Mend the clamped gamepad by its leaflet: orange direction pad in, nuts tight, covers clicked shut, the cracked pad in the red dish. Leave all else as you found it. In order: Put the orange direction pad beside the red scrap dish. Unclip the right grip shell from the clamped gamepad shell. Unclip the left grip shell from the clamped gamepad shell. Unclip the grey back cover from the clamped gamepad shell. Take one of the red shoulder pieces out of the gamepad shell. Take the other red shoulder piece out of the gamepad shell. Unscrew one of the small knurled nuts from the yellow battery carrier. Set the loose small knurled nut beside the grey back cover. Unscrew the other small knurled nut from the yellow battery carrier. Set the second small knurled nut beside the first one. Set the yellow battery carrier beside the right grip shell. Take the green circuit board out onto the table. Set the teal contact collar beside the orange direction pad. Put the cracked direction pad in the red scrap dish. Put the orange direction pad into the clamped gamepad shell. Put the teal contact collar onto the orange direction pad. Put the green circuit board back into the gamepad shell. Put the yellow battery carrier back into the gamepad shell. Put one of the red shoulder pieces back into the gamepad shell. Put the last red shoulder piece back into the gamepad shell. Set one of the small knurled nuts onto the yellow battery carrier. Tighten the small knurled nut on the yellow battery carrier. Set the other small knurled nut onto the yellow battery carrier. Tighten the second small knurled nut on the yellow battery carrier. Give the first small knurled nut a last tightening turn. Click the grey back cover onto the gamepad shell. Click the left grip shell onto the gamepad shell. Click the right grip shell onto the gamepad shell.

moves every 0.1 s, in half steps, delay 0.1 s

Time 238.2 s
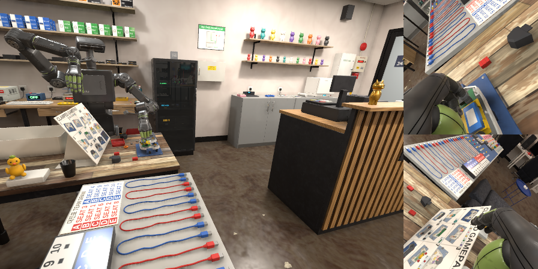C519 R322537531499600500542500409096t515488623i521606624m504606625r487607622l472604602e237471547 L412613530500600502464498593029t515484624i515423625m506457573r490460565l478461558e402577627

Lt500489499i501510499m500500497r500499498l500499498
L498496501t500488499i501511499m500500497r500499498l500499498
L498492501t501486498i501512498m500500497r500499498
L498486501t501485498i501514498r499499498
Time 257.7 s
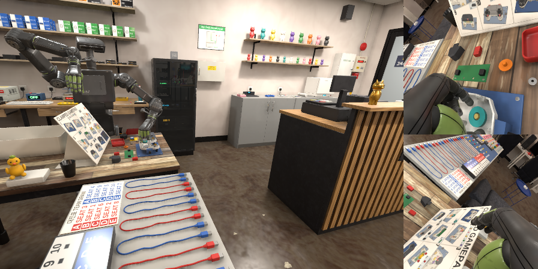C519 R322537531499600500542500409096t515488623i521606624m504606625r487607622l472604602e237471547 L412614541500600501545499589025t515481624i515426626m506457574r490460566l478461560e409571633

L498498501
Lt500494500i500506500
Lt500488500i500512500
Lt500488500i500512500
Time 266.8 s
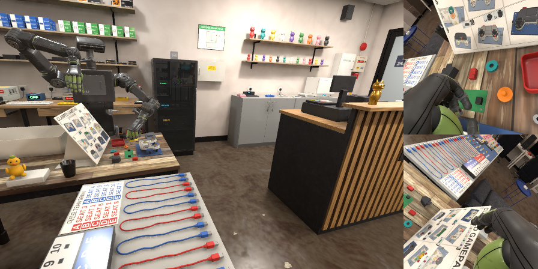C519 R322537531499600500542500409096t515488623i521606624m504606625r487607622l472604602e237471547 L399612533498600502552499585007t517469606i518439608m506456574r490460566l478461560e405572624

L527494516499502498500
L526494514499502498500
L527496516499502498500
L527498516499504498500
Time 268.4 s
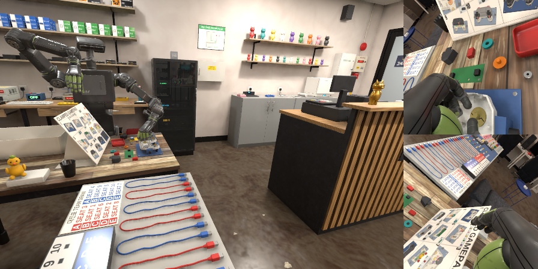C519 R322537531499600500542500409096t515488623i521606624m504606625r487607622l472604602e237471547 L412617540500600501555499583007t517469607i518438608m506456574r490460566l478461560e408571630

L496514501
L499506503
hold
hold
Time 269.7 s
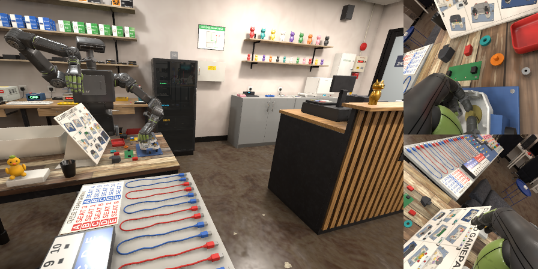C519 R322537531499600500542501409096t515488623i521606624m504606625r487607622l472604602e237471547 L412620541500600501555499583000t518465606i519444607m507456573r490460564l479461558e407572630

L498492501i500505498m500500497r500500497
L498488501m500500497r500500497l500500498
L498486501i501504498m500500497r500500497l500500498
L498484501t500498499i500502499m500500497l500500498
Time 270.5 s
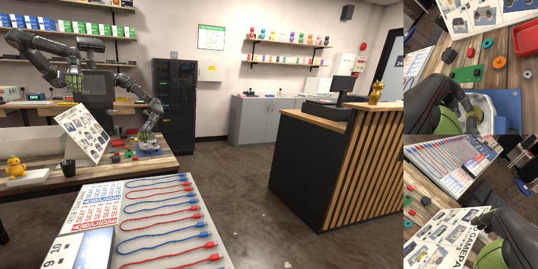C519 R322537531499600500542500409096t515488623i521606624m504606625r487607622l472604602e237471547 L412616541500600501555499583000t517466606i519445607m507456566r490459559l479460554e408571630

L496496501
hold
L496494501
L494482502
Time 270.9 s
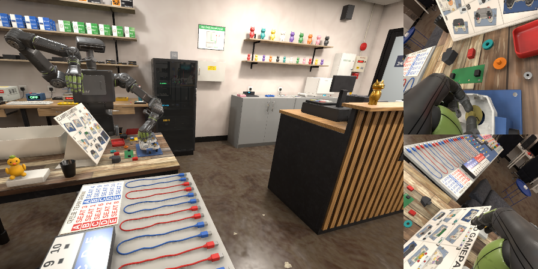C519 R322537531499600500542500409096t515488623i521606624m504606625r487607622l472604602e237471547 L412616541500600501555499583000t517466606i519444607m507456567r490458560l478460554e408571630

L489468504500496500500
L475468506500492500500
L462476507500488500500
L448486507500484500500
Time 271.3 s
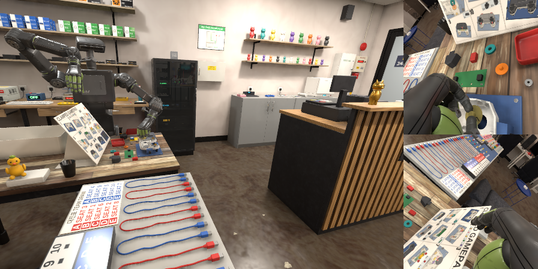C519 R322537531499600500542501409096t515488623i521606624m504606625r487607622l472604602e237471547 L410611541500600501553499585000t517466606i519444607m507456567r490458560l478460554e409570632

L434494510500480500500
L420508514501476502500e496512527
L410516516501472502500
L402520516501470502500
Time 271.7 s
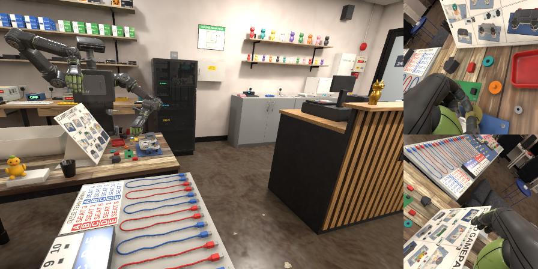C519 R322537531499600500542501409096t515488623i521606624m504606625r487607622l472604602e237471547 L396611543500600501540499592000t517466606i519444607m507456567r490458560l478460554e409572637

L400522515500470500500
L403522514500470500500
L412520513501472502500t501497499
L428516512501476502500
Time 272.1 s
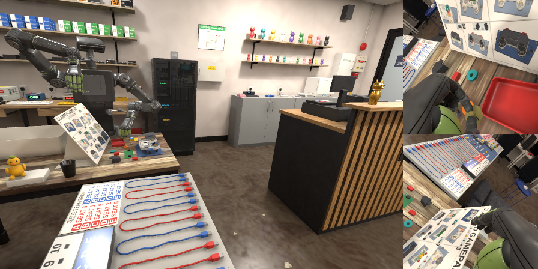C519 R322537531499600500542500409096t515488623i521606624m504606625r487607622l472604602e237471547 L376616546500600502519498598000t517466606i519444607m507456567r490458560l478460554e403580639

L448510507500482500500
L472504505
L491500503t500498499
hold
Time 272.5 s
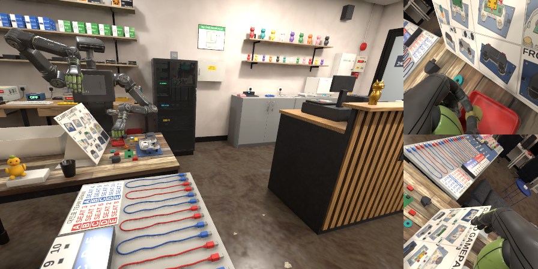C519 R322537531499600500542500409096t515488623i521606624m504606625r487607622l472604602e237471547 L364619548499600502506498600000t518465606i519444607m507456567r490458560l478460554e397586638

Lm500500501r500500501
L500500500
L499508503502500499500
L497516505503500501500
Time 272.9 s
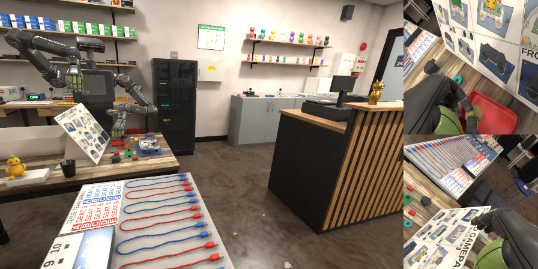C519 R322537531499600500542500409096t515488623i521606624m504606625r487607622l472604602e237471547 L364619548499600502506498600000t517465606i519444607m507456568r490459560l478460555e397586638

L499520504
L501520502
L498520501
L498518501
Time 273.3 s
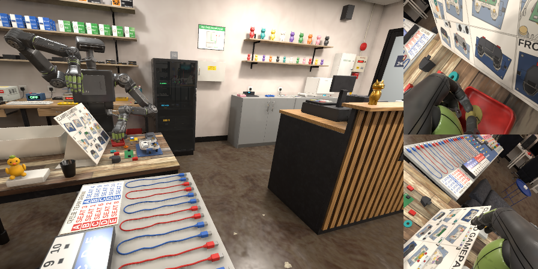C519 R322537531499600500542500409096t515488623i521606624m504606625r487607622l472604602e237471547 L364624548498600504506496600000t517465606i519444607m507456568r490458561l478460555e396587639

L499512503
L498506501i500502499
Lt500499500i500501500
L499504503t500501500i500499501
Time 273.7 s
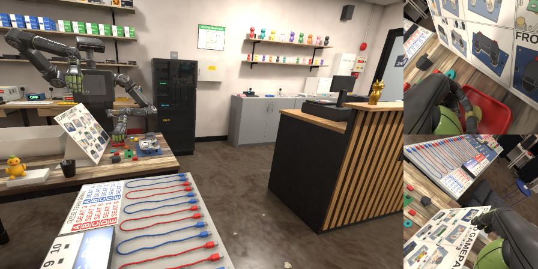C519 R322537531499600500542500409096t515488623i521606624m504606625r487607622l472604602e237471547 L364626548498600503506497600000t517466606i519445607m507456568r490458561l478460555e395588640

Lt500504501i499496501
Lt500506501i499494501
Lt500506501i499491501m500500502r500500502l500500502
Li499491502r500502503l501501503
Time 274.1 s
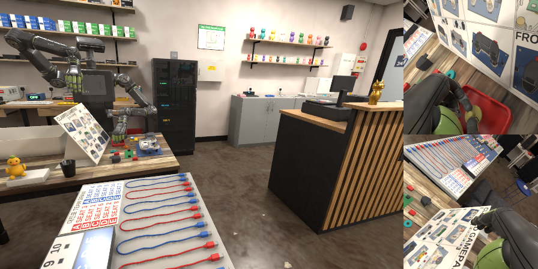C519 R322537531499600500542500409096t515488623i521606624m504606625r487607622l472604602e237471547 L364626548498600503506497600005t517469606i519442606m507456568r490459561l478460555e395588640

Lt500504501i499492502m500500502r500502503
Li499494502m500500504r500501503l501501503
L501496502t500499500i499499501
L501486502t500497499i500503500m500500501r500499500l500499500
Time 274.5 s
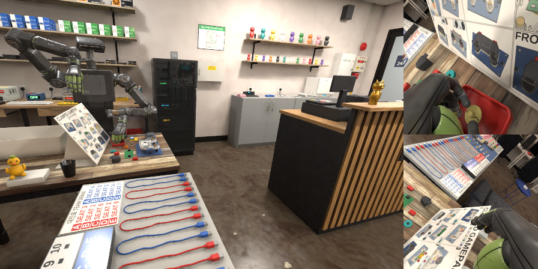C519 R322537531499600500542500409096t515488623i521606624m504606625r487607622l472604602e237471547 L364626548498600503506497600012t517473606i518435607m507456572r490460564l479461558e395588640

L499472503m500500497r500499498l500499498
L499466503t500498499r500500497
L499476503t500500501i500499501m499500503r500500502l500501502
L498490501t500500501m499501503r500500502l500500502
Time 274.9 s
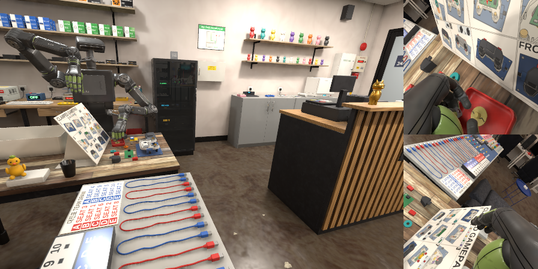C519 R322537531499600500542500409096t515488623i521606624m504606625r487607622l472604602e237471547 L364621548498600503506497600008t517470605i518438607m507456570r490460563l479460557e397587639

Lr500500502
Lm500500501r500500501l501500501
L500498500i500501500
L510500492499512498500t500499500
L523500482499524498500
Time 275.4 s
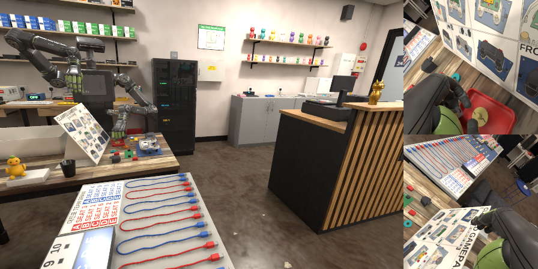C519 R322537531499600500542500409096t515488623i521606624m504606625r487607622l472604602e237471547 L364621548498600504506496600008t517470606i518436608m506457574r490460566l479461560e397586639

L538502468498538501500
L548504461498548501500
L553504457497552499500
L552502459497552499500
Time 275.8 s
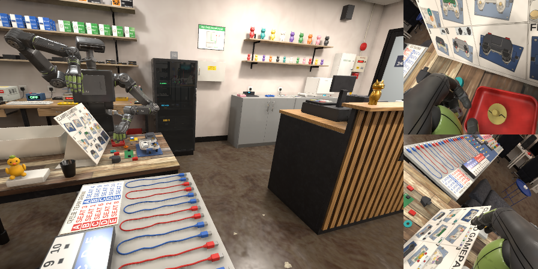C519 R322537531499600500542500409096t515488623i521606624m504606625r487607622l472604602e237471547 L372622542499600503532497595007t517469606i518437608m506457574r490460566l479461560e402581634

L542500467498544501500
L530498475498532501500
L515498489497518499500
L503498497
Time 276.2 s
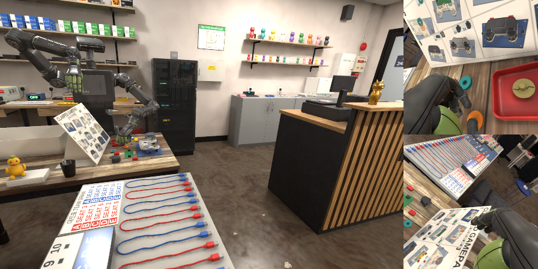C519 R322537531499600500542500409096t515488623i521606624m504606625r487607622l472604602e237471547 L381622534499600502560499580007t517469606i518437608m506457574r490460566l479461560e403576625

hold
hold
L501502502
L501508504
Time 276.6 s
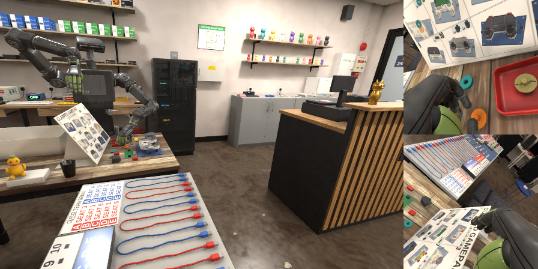C519 R322537531499600500542500409096t515488623i521606624m504606625r487607622l472604602e237471547 L382622534500600501562500578007t517469606i518437608m506457574r490460566l479461560e403576624

L501514504
L499518503
L498512501
L498504501
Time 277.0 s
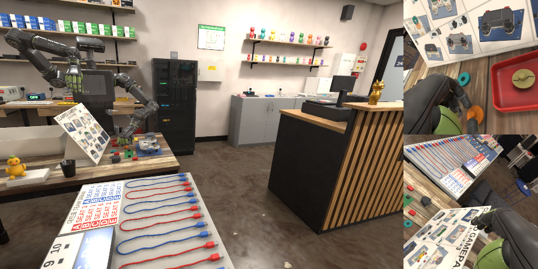C519 R322537531499600500542500409096t515488623i521606624m504606625r487607622l472604602e237471547 L383625534500600501562499579007t517469606i518437608m506457574r490460566l479461560e402577625

hold
Lt500496500i500505500
hold
Lt500496500i500505500
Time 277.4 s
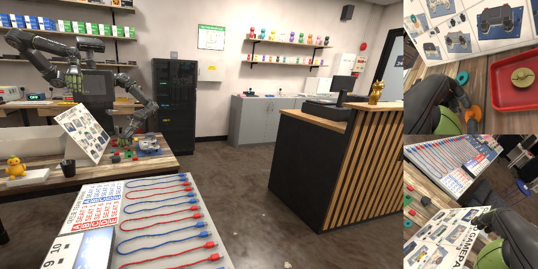C519 R322537531499600500542500409096t515488623i521606624m504606625r487607622l472604602e237471547 L382626534500600501562500579006t517468606i518438608m506457574r490460566l479461560e402577625

Lt500502500i501505500
Li501505500
Lt500502500i500501500
Lt500498499i500501499m500499499r500500499l500500499
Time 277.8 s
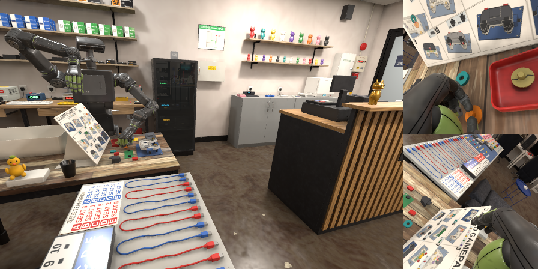C519 R322537531499600500542500409096t515488623i521606624m504606625r487607622l472604602e237471547 L382626534500600501562500579002t517468607i519444608m506457574r490460566l479461560e402577625

Lt501496498i500501498m500500497r500500497l500500497
Lt501495498i501503498
L498498501m500500497r500500497l501500497
Lm500500497r500500497l501499497
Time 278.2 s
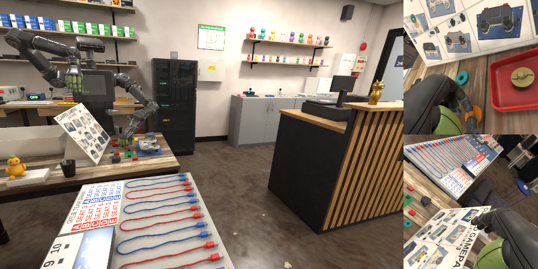C519 R322537531499600500542500409096t515488623i521606624m504606625r487607622l472604602e237471547 L383626534500600501562499579000t518466606i519445607m506457572r490460564l479461558e402577625

L498494501i500503499m500500497
L498490501m500500497r500500497l500500498
L498488501m500500497r500499498l500499498
L498488501
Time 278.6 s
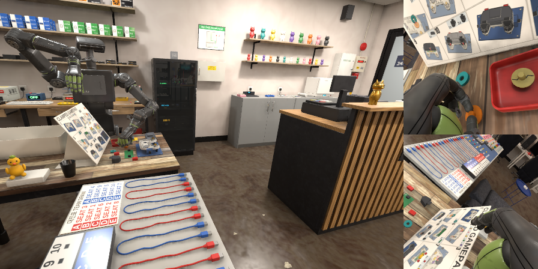C519 R322537531499600500542500409096t515488623i521606624m504606625r487607622l472604602e237471547 L382626534500600501562499579000t518465606i519445608m506457568r490460560l479460555e402577625

hold
Lt500498499i501504498m500499499r500499499
hold
hold
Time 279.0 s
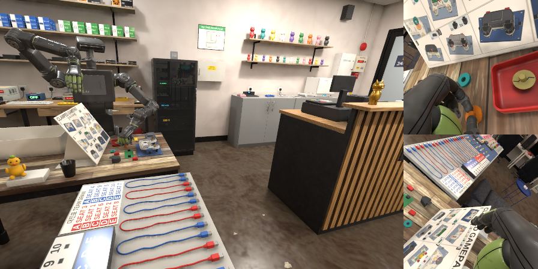C519 R322537531499600500542500409096t515488623i521606624m504606625r487607622l472604602e237471547 L382624534500600501562499579000t518465606i519445608m506456566r490459559l479459553e403576625

L503482501
L510466503500498500500i500503499
L523460507m500500501
L535460509500498500500
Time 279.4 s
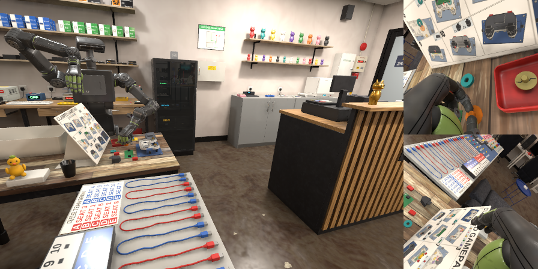C519 R322537531499600500542500409096t515488623i521606624m504606625r487607622l472604602e237471547 L384621534500600501561499579000t518465606i519445608m506456565r490458558l479459553e404575625

L551460512500496500500r499500500
L560462514501496502500
L566468515501494502500m500500501r500500501l500500501
L564474514502494499500t500499500
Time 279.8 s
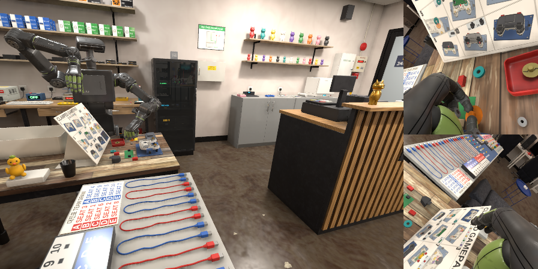C519 R322537531499600500542500409096t515488623i521606624m504606625r487607622l472604602e237471547 L394613536499600501559500580000t518465606i519445608m506456566r490459558l479459553e408571628

L557482512
L551492512500496500500i501503498
L539504510
L528514507500498500500
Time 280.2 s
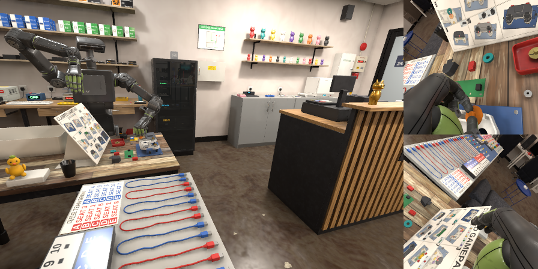C519 R322537531499600500542500409096t515488623i521606624m504606625r487607622l472604602e237471547 L407610539499600501557500582001t518466607i519445608m506456567r490458559l478459554e410567630

L516524505
L510528503
L503518501
hold
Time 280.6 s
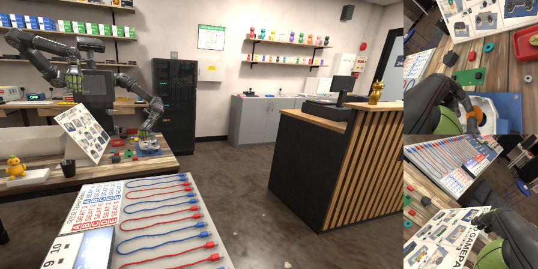C519 R322537531499600500542500409096t515488623i521606624m504606625r487607622l472604602e237471547 L412615540498600501556500583001t518466607i519445608m506456567r490458559l478459554e410568630

hold
hold
hold
L498500501501498497500
L498504501503498497500
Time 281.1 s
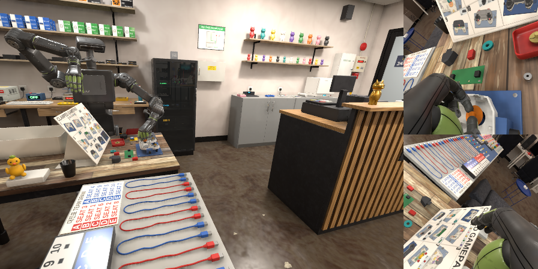C519 R322537531499600500542500409096t515488623i521606624m504606625r487607622l472604602e237471547 L412615540499600501556500583001t518466607i519445608m506456567r490458559l478459554e410568630

L497506499
L497508499
L498506501
L499502503499500498500
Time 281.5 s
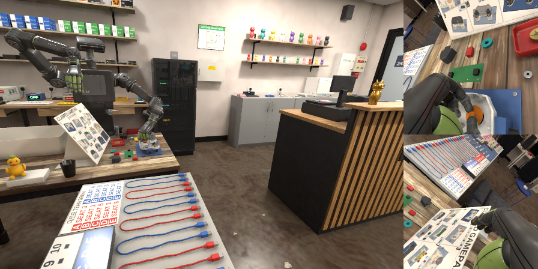C519 R322537531499600500542500409096t515488623i521606624m504606625r487607622l472604602e237471547 L412618540500600503555498583001t518466607i519445608m506456567r490458559l478459554e409569629

hold
L498498501
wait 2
L496500501
L496504501
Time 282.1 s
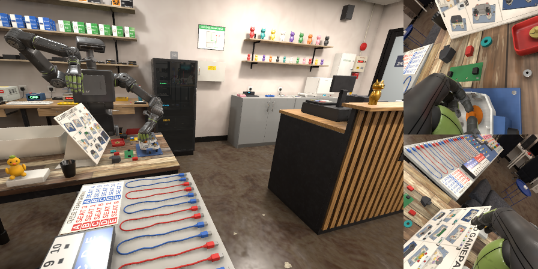C519 R322537531499600500542500409096t515488623i521606624m504606625r487607622l472604602e237471547 L412618540500600502555498583001t518466607i519445608m506456567r490458559l478459554e409569629

L496504501
L498502501i500502499
Lt500499500i500501500
Lt500501500i500499500
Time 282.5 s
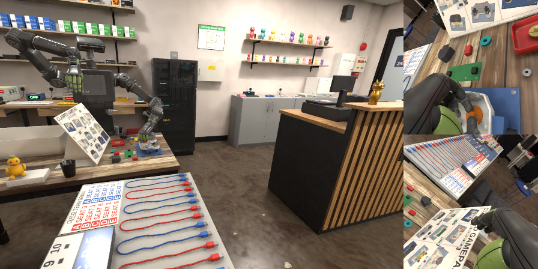C519 R322537531499600500542500409096t515488623i521606624m504606625r487607622l472604602e237471547 L412619540500600502555498584001t518466607i519445608m506456567r490458559l478459554e409570629

Lt500503500i500497500
Lt500505500i500495500
Lt500506500i499492500m500501503r500500502l500501502
Lt500501500i499494500m500501505r500501505l501502503
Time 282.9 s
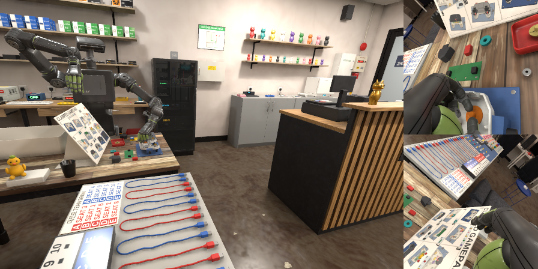C519 R322537531499600500542500409096t515488623i521606624m504606625r487607622l472604602e237471547 L412619540500600502555498584005t518469607i519442608m506456567r490458559l478459554e409570629

Lm500500506
Lm500500504r500501503l501501503
L499490503r500500502l500500502
L499482503m500500501
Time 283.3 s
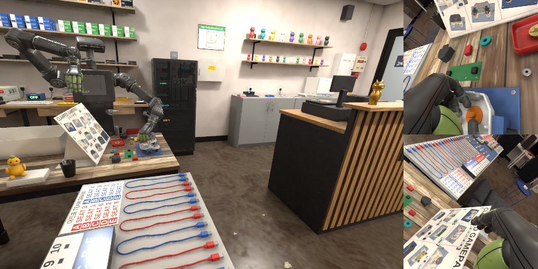C519 R322537531499600500542500409096t515488623i521606624m504606625r487607622l472604602e237471547 L412619540500600502555498583009t518470607i518436608m506456573r490460564l479461557e409570629

L498474501m500500501l500500501
L498468501r500500501l500500501
L498464501
L496466501
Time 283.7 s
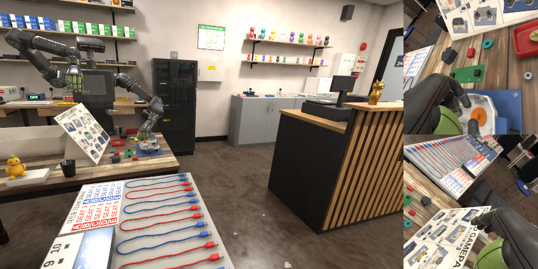C519 R322537531499600500542500409096t515488623i521606624m504606625r487607622l472604602e237471547 L412615540500600502555498584009t518470607i518436608m506457574r490459566l479461559e410568630

L498478501
L498490501
hold
hold
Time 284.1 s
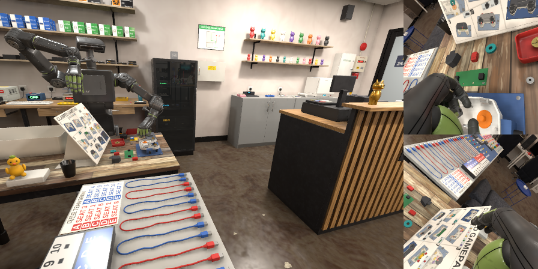C519 R322537531499600500542500409096t515488623i521606624m504606625r487607622l472604602e237471547 L412610540500600502555498583009t518470607i518436608m506457574r490460566l479461559e411567630

L498490501
L498484501
L498486501
hold
hold
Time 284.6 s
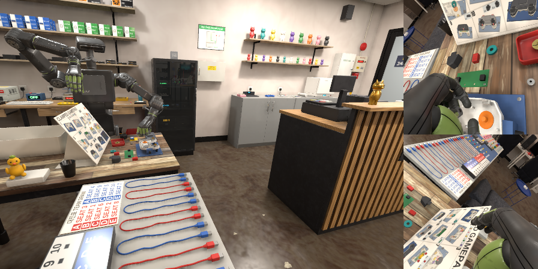C519 R322537531499600500542500409096t515488623i521606624m504606625r487607622l472604602e237471547 L412608540500600502555498583009t518470607i518436608m506457574r490460566l479461559e411566630

hold
Lt500501501i499499502
Lt500507509i497491511
Lt501522517i497475517
Lt499533516i498466513
Lt500533508i500472505
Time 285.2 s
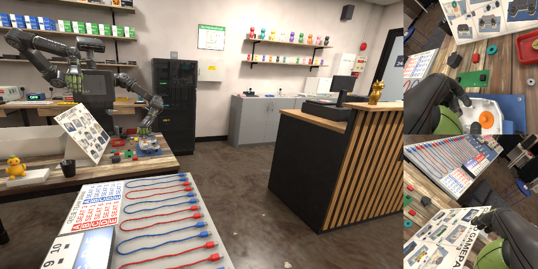C519 R322537531499600500542500409096t515488623i521606624m504606625r487607622l472604602e237471547 L412608540500600502555498583022t518478616i515425620m506457574r490460566l479461559e411566630

Lt497522500i501483499
hold
Lt498504499
hold
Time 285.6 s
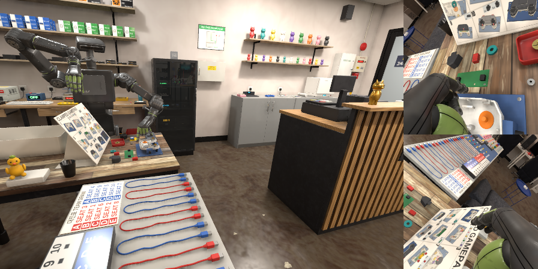C519 R322537531499600500542500409096t515488623i521606624m504606625r487607622l472604602e237471547 L412608540500600502555498583070t516511624i515395624m506457574r490460566l479461559e411566630

L494490500t499488501i499512501
L486482496t500486501i500512501
L475480489498498501500t500486501i500513500
L463490483i500511500
